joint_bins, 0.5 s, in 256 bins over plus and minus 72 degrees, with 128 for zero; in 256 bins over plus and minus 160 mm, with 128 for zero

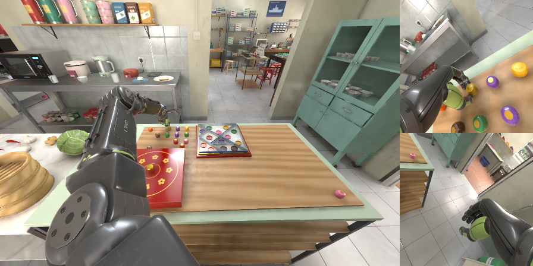R joints 100 114 -72 134 -95 82 -146, 289 -444 229, 0 0 -100, 97 -25 0, 15, tips 15 32 125, 21 62 125, 4 62 125, -12 62 122, -27 64 109. L joints -65 116 9 51 116 -24 38, 447 745 27, -1 1 -100, -59 -81 -1, 19, tips 15 -30 123, 24 -66 125, 6 -64 124, -10 -40 65, -21 -39 59. Torso joints 385. Base. Head 46 37. Camera 81 63 548, 56 57 -60, 71 -70 0

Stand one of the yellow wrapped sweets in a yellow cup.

128 128 128 128 128 128 128 39 128 128 128 128 128 128 128 128 128 128 128 128 128 128 128 134 127 126 129 126 125 128 6 129 125 127 128 131 128 128 130 128 129 128 123 129 127 124 128 128 128 128 128 128
